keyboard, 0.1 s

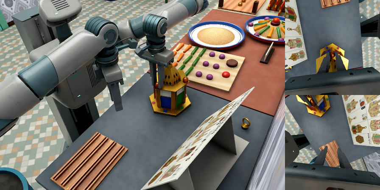R -132 554 583, 0 100 0, 35 0 -94, 42. L 12 643 777, 0 100 0, -79 0 62, 22. Base. Camera 794, -5 67 74, 100 8 0

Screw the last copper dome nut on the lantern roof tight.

L> e11 x6
